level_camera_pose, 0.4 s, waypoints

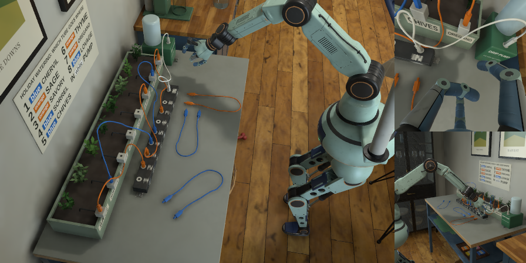R -36 1127 1363, -66 73 20, 38 9 92, 61, tips 0 26 110, 39 22 146, -39 22 147. Base. Camera 2072, 0 77 64, 100 -1 0
R491782591434573520538509592061t500500500i500500500m500500500 B500500500

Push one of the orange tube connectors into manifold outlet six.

R497786578434574513565546561061
